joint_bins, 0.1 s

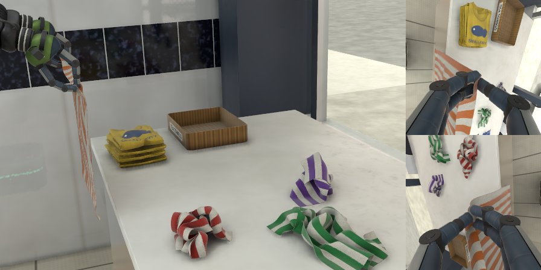R joints -38 -28 143 -51 -61 -137, 406 -138 380, 55 -12 -83, -83 5 -55, 0, tips 0 -8 145, 12 3 146, -12 4 145. L joints -39 -26 145 -52 -65 -138, 404 138 397, 54 13 -83, 83 7 55, 0, tips 0 10 144, 12 1 145, -12 -2 146. Torso joints 841. Base. Camera 340 -1486 644, 28 91 -30, 95 -30 -5

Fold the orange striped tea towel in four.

134 129 124 136 129 127 0 128 128 128 128 128 128 128 128 128 131 129 124 135 128 127 0 128 128 128 128 128 128 128 128 128 128 128 128 128
